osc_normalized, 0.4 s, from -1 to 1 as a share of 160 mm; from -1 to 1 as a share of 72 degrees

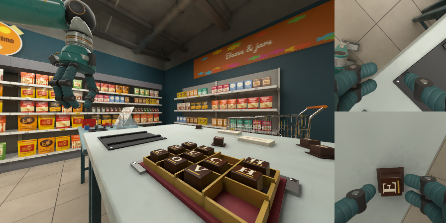R 561 -591 38, 2 0 -100, 99 -10 2, 35, tips 0 -27 145, 12 25 147, -12 26 146. L 381 362 133, 0 1 -100, 97 26 0, 32, tips 0 25 145, 12 -24 147, -12 -24 146. Base. Head 20 0. Camera 177 31 109, 94 35 0, 35 -94 0

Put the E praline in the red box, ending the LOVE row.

[0.005, 0.000, -0.042, 0.000, 0.000, 0.000, 0.83, 0.000, 0.025, 0.002, 0.000, -0.024, 0.002, 0.000, -0.027, 0.002, 0.000, 0.000, 0.000, 0.000, 0.000, 0.000, 0.49, 0.000, 0.000, 0.000, 0.000, 0.000, 0.000, 0.000, 0.000, 0.000, 0.000, 0.000, 0.000, 0.000, 0.000]
